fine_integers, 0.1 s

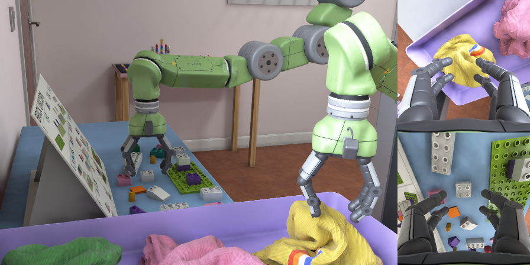R 613 -297 41, 0 0 -100, -95 31 0, 64, tips 18 -39 147, 18 41 147, -18 40 147, -18 -40 146. L 539 245 150, 0 0 -100, 71 -71 0, 42, tips 18 29 147, 18 -29 147, -18 -29 147, -18 29 147. Base. Camera 1063 672 460, -50 -81 -29, -85 52 3
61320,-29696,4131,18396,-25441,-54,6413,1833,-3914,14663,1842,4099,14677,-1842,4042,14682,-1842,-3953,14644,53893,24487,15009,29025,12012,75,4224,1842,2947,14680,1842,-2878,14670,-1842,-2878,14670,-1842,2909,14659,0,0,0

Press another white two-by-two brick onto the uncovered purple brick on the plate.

61309,-29659,2740,18410,-25445,-48,4198,1833,-2700,14663,1842,2872,14678,-1842,2814,14683,-1842,-2736,14644,53904,24481,14995,29022,12010,66,4205,1842,2992,14681,1842,-2862,14677,-1842,-2862,14677,-1842,2860,14676,13,12,4
